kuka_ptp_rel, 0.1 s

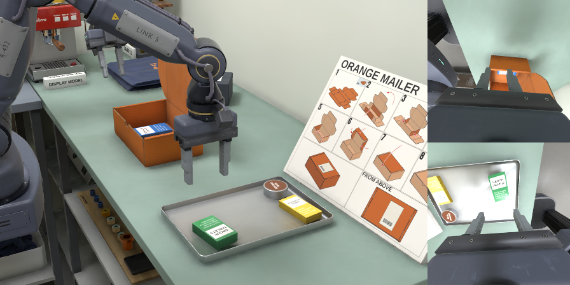R joints 11 20 -16 93 -14 59 -110, 432 -415 121, 0 1 -100, -100 -2 0, 65. L joints 14 21 11 99 1 61 -95, 448 200 150, 0 -42 -91, 100 0 0, 35. Torso joints 462. Base. Camera 4 -1289 625, 41 81 -41, 89 -45 0

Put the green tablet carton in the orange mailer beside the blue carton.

R: PTP_REL {A1 2.46, A2 1.77, A3 0.08, A4 -0.66, A5 0.42, A6 -1.69, A7 -3.96}
